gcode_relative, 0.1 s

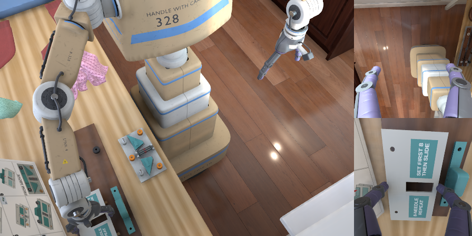R 446 -524 768, 0 0 -100, 5 100 0, 93, tips 0 -56 146, 0 54 147. L 357 200 972, 0 0 -100, 0 -100 0, 126, tips 0 75 146, 0 -74 147. Base. Camera 770 -404 1778, -44 24 -86, 50 87 -1

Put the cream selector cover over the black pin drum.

T1 G91 G1 X-6.0 Y1.3 Z11.7 A-0.1 B-0.1 C0.5 S78.4
